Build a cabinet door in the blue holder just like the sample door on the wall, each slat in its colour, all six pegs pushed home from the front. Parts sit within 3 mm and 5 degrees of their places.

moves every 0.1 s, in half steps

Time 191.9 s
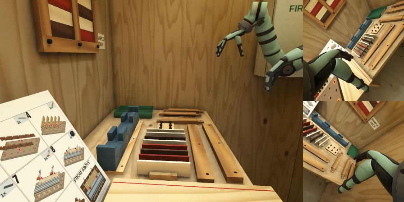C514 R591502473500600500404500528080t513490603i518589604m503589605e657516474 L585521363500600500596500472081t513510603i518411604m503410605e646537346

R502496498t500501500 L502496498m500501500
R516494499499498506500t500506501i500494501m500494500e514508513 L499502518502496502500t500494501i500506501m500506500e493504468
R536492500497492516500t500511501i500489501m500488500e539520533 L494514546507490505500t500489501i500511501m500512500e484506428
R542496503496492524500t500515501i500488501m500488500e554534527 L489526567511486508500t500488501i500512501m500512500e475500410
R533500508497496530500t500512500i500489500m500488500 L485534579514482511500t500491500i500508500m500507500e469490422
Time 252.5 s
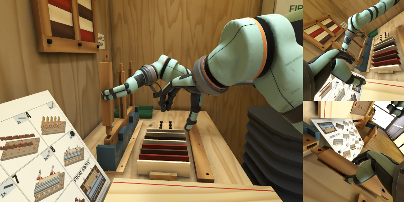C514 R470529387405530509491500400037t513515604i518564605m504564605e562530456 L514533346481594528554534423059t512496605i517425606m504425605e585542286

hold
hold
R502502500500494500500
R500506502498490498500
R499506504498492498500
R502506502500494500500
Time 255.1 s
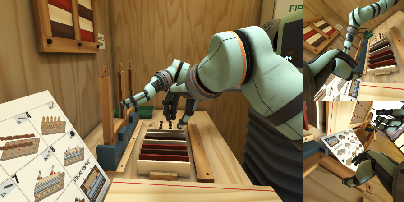C514 R484535390409540508492500400054t513506604i518572605m504572605e570537461 L515538353485595526545531416018t513477605i517447606m504446605e583542289

R545492544499520469500 L496544572489532496500t501487496i500509497m500505498e458506542
R544498550497520469500 L495542574487532496500t500499500i501500500m499500500e455504549
R546500554496520467500 L495540576486532498500t500502501i500497501m500499501
R547502557496518467500 L495538576486530498500i500496501m500498501
R549506559494518466500 L495538574486530498500
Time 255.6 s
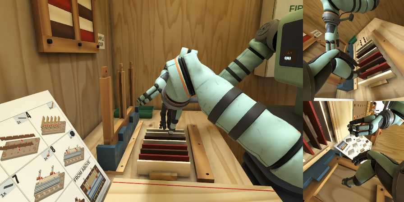C514 R497537405427566520475502403055t513505604i518573605m504573605e575541465 L513551373495598517518518403014t513474605i518447605m504447605e570542302

R546506563492516466500 L496536572484530497500
R544508566490512464500 L494536570482530499500e454486565
R542508566488510463500e517502531 L493538564482528499500
R542508566488510465500 L497540554484524497500
R540506564488506465500 L500542536488516498500
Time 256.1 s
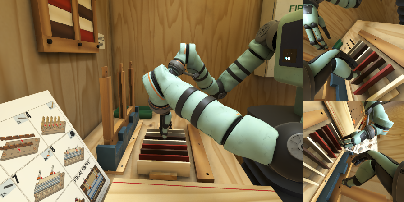C514 R509541423454587518466501406055t513505604i518573605m504573605e581542473 L511563390501600502493502400015t513474605i518447605m504447605e559538318

R538504561486504463500 L503540519494508501500
R537502559486504463500 L503522507
R535500557486502463500 L502504500
R533498554484500463500e510474546
R532496552486498465500e509474542
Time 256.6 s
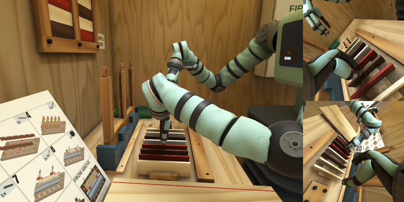C514 R518542437483598507464500407055t513505604i518573605m504573605e585536488 L511568391500600500491500400015t513474605i518447605m504447605e559538322

R527494545489498470500
R522490536492500476500
R513492520494500487500
R505496505
hold
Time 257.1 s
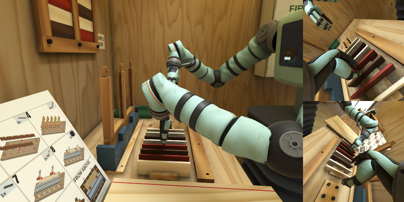C514 R523541444500600500465500406055t513505604i518573605m504573605e587532495 L511568392500600500491500400015t513474605i518447605m504447605e559539322

hold
R502496498
hold
R502498498
R503498496
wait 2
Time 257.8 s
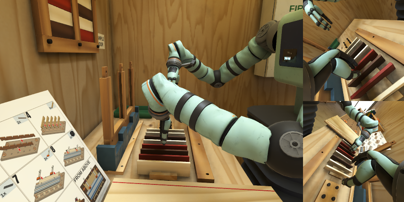C514 R524541444500600500465500406055t513505604i518573605m504573605e586532495 L511567391500600500491500400015t513474605i518447605m504447605e559539322

hold
Rt500507500i500494500m500494500 L501514496
Rt500513500i500488500m500489500 L501530496
Rt500513500i500488500m500488500 L502534498
Rt500511500i500488500m500488500 L502532498
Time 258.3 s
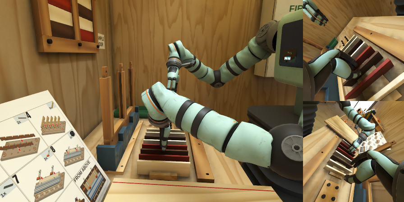C514 R523541444500600500465500406031t513517604i518561605m504562605e586532495 L511574391500600500491500400015t513474605i518447605m504447605e561540322

Rt500510500i500495500m500490500 L502526498
Rt500502500i500495500m500495500 L502518498
Rt500503500i500496500m500496500 L502508498
Rt500501500i500499500m500499500 L502500498
Rt500506499i500497499m500498499
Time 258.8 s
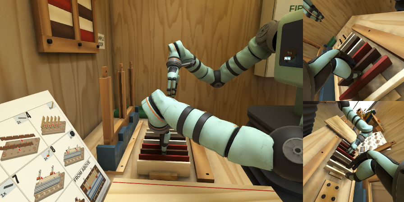C514 R523541444500600500465500406018t513523604i518554605m504554605e586532495 L511578391500600500491500400015t513474605i518447605m504447605e562541323

Rt500501500i500499500m500499500
Rt500503499i500497499m500498499 Lt500497500i500503500m500503500
Rt500499500i500501500m500500501 Lt500495500i501503500m500504499
Rt500504499i500498499m500499499 Lt500495500m500504499
Rt500499500i500501500m500501500 Lt501494499i500504499m500505498
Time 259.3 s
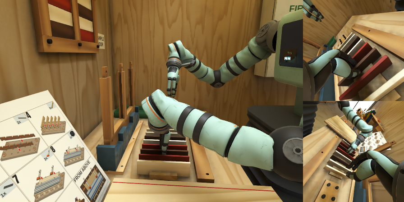C514 R523541444500600500465500406012t513527604i518552604m504552605e586532495 L511578391500600500491500400007t513470605i518450605m504451605e562541323

Rt500503500i500498500m500499500 Lt501493499m500504499
Rt500507498i499496499m500498499 Lt501492498i499503499m500504499
Rt501508498i499495499m500497499 Lt500491498i500503500m500504499
Rt500496501i500502501m500502500 Lt500491497m500505498
Rm500503501 Lt500490497
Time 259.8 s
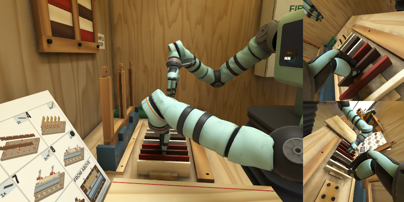C514 R524541444500600500465500406008t513530603i517550605m504552604e586532495 L511578391500600500491500400004t513468605i518451606m503452605e562541323

hold
Lt500490497
Ri500501500
hold
L502494498
L502468498
L502438500
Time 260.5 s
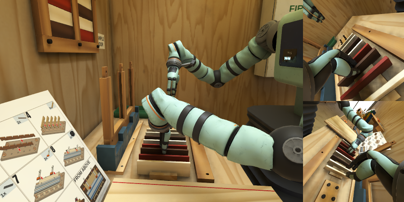C514 R523541444500600500465500406015t513526604i518553605m504553605e586532495 L511575391500600500491500400004t513468605i518451606m503451605e561541322

L500424500500498500500e479480494
L496422497500494498500e476478496
L492424497500482498500
L490428500499470496500
L487430504499466496500
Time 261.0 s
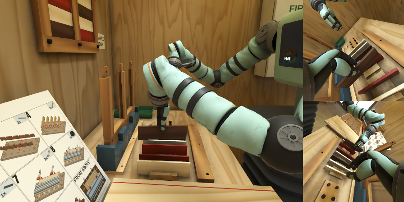C514 R523541444500600500465500406015t513526604i518553605m504553605e586532495 L509555391502600499504499400004t513467605i518451606m503452605e555535320

L485430506499464496500
L482428509499464496500
L480428511498464498500e471464513
L480430513498464498500
L481432517498464498500
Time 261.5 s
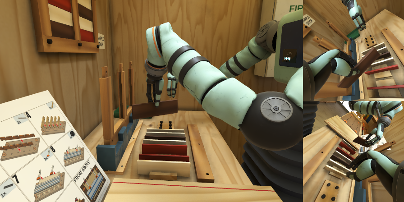C514 R523541444500600500465500406015t513526604i518553605m504553605e586532495 L504536394505600499538497407004t513467605i518451606m503452605e547525321

L479432517498464500500
L477434516498464500500
L477436518498464500500
R501498494 L475438518498464502500
R493506472 L475442518497464504500e480454533
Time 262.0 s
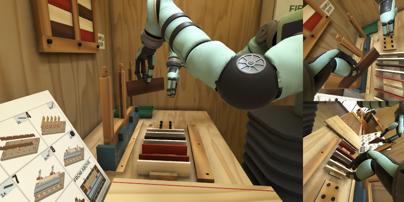C514 R523541444500600500465500406015t513526604i518553605m504553605e586532495 L496519399507600498567494426004t513467605i518451606m503452605e539510327

R480516448502498500500 L475444518499464504500
R474524429506498501500e463518443 L475446518499464504500
R474530416506496501500 L473450516499464504500
R480534413504494503500 L473454516499464504500
R486536414504492503500 L475456516501464506500
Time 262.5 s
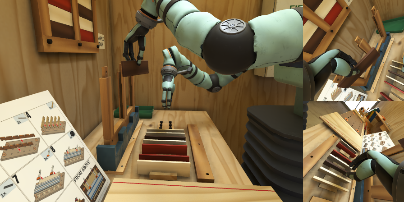C514 R517549425500600503468503405015t513526604i518553605m504553605e578536480 L488506405505600499588495453004t513467605i518451606m503452605e536497336

R490540417502488502500e479520432 L475458516501464506500
R493544420500482500500e485520431 L473462514499464506500
R491546423496478499500e485512433 L473468514499466506500
R488546429494476501500e484506436 L472472509501468506500
R488542449494480501500e490504450 L468480509501478504500
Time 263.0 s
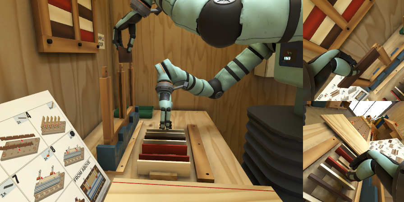C514 R513562404500600502485502401015t513526604i518553605m504553605e573539463 L480497409501600500599499485004t513467605i518450606m503452605e536485347

R493534472496488501500 L464488506500488502500
R498518487 L479494503
hold
R502498498 L502498498
R502498498500500500500
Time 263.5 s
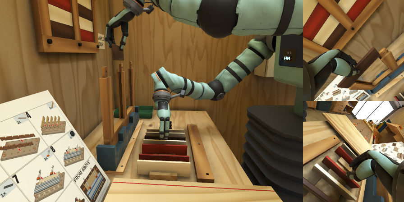C514 R512567400500600500491500400015t513526604i518553605m504553605e573540459 L474495410500600500600500491004t513467605i518450606m503452605e537481351

hold
R500498500
R500512500e497498506 L494500499504504501500
R502528500e498496512 L486502500506508503500
R500532500 L484504497506510503500
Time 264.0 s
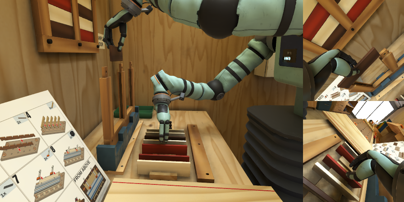C514 R512571400500600500491500400015t513526604i518553605m504553605e572540460 L472496410499600502599501487004t513467605i518450606m503452605e537481351

R500530500 L489506496504508501500
R502526498 L494508497504504501500
R504518499 L500508498
R504510501 L502514498
L502520498
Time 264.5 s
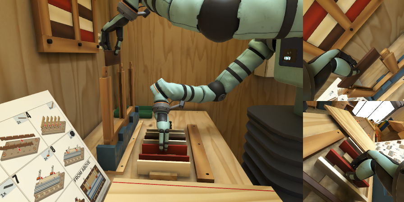C514 R512578400500600500491500400015t513526604i518553605m504553605e574541459 L470500410499600504599502484004t513467605i518450606m503452605e536483349

L502524498
L504526499
L504522499
L503520496
L503520496
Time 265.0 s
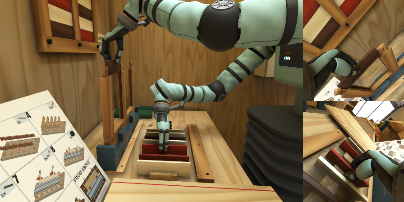C514 R512578400500600500491500400015t513526604i518553605m504553605e574541459 L470506410499600504599502484004t513467605i518450606m503452605e536488348

L504526499
L504550499
L502574498
L502586498
L502588498
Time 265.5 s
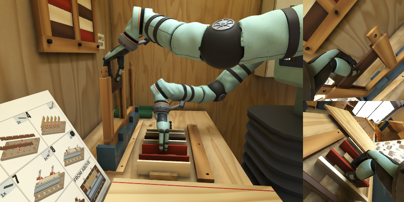C514 R512578400500600500491500400015t513526604i518553605m504553605e574541459 L470523410499600504599502484004t513467605i518450606m503452605e537498346

L504588499
L504586499
L502586498
L502580498
L504558499
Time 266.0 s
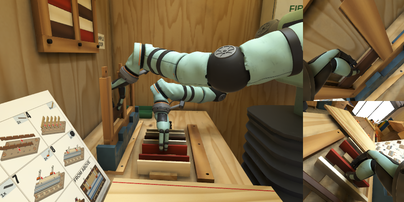C514 R512578400500600500491500400015t513526604i518553605m504553605e574541459 L470548410499600504599502484004t513467605i518450606m503452605e541509346

L504530499
L502512498
hold
hold
hold
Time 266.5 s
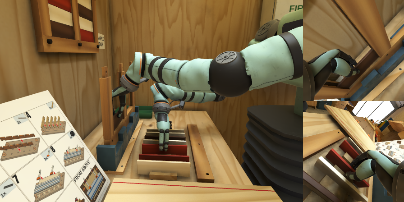C514 R512578400500600500491500400015t513526604i518553605m504553605e574541459 L470553410499600504599502484004t513467605i518450606m503452605e542511347

Rt500503500i500497500m500497500
Rt500504500i501497500m500496500
hold
Rt500505500i500497500m500496499
Rt500505500i499496500m500495499
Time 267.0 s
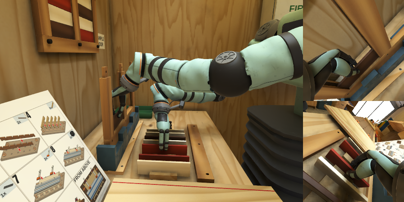C514 R512578400500600500491500400007t513530604i518550605m504549605e574541459 L470553410499600504599502484004t513467605i518450606m503452605e542511347

Rt500506499i499496499m500495498
Rt500507498i500494498m500495497
Rt500509497i500494498m500494497
hold
hold
Rt499510497 Lt500498499i500502499m500503499
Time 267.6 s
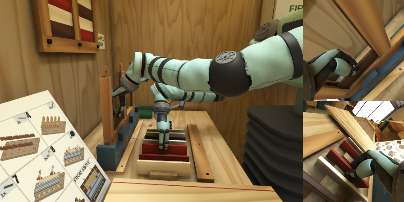C514 R512578400500600500491500400004t513531605i518547605m503547604e574541459 L470553410499600504599502484004t513467605i518450606m503452605e542511347

Lt499500500i500501500m500501500
Lt500501500i500499500m500499500
L502492500t500501500i500498500m500498500
L504468499500502500500t500501500i500497500m500497500
R502492498 L509444497500504498500t500502500i500497500m500497500
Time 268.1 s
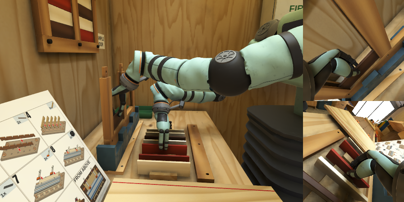C514 R512578400500600500491500400004t512531605i518547605m503547604e574541459 L470550410499600504599502483008t513470605i519449606m503450605e541510346

R502468498 L519450493497516491500t500505500i500497500m500496500e489480482
R504442501 L530470489496528487500m500498500
R508436503500504500500 L534482481496532485500t500503499i499500499
R511440504502512498500 L537488476499534484500
R520452512502522498500 L537492472498534486500
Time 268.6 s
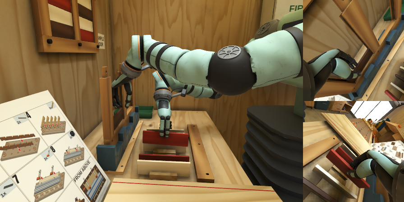C514 R512567401500600500488500401004t512531605i518547605m503547604e572539463 L476543407509600501593492464015t513474605i518447605m503447605e539509338

R527462521504530501500 L538498470500534486500
R524464528504534501500 L540502466502536486500
R519460532504536499500e515502529 L541504464504536489500
R512454537504536499500 L537508460503536492500
R505452539504534501500 L537512460505536493500
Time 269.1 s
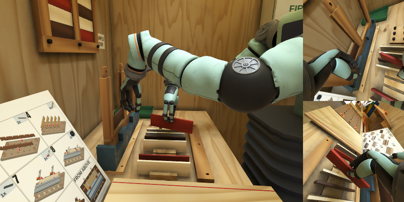C514 R518556408500600504459504409004t512531605i518547605m503547604e576539472 L487543398519598498575484435015t513475604i518447605m503447605e541514327

R501448545504534501500 L537516460507536495500
R496442550504536501500 L535518459506538499500
R489438553502536500500 L535520459506538501500
R485436554502534500500e485464530 L535520461508536501500
R478432557504534503500e483460530 L533522463508536503500
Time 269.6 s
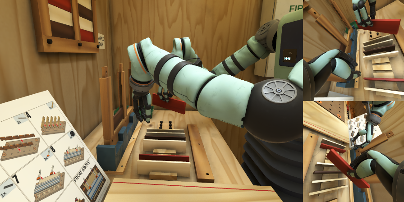C514 R516539423501600506428505430004t512531605i518547605m503547604e574531483 L497549386518598497545489411015t513475604i518447605m503447605e546521315

R474428558504536503500e481452531 L532524465507536507500
R470428560502536502500 L530524469507534509500
R463426561500536502500 L527524472505534509500
R459426560500534502500 L527526474505536509500
R457426560499534504500 L526526476504536511500
